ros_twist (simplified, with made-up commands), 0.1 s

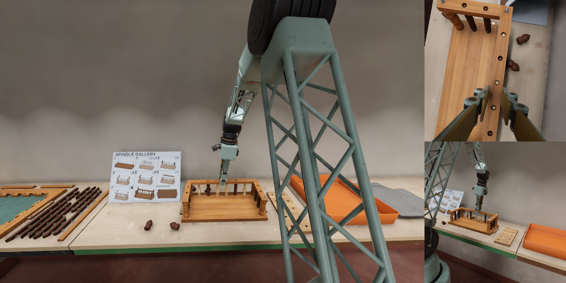R 710 -134 980, 4 11 -99, 94 -33 0, 27. Base. Head -21 20. Camera 67 177 1481, 88 -34 -34, -36 -93 0

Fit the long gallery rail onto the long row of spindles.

twist: {linear: {x: 0.000, y: 0.000, z: 0.000}, angular: {x: 0.00, y: 0.00, z: 0.00}}
gripper: {position: 0.042}
cmd_vel: {linear: {x: 0.000, y: 0.000}, angular: {z: 0.00}}
head: {pan: 0.00, tilt: 0.00}
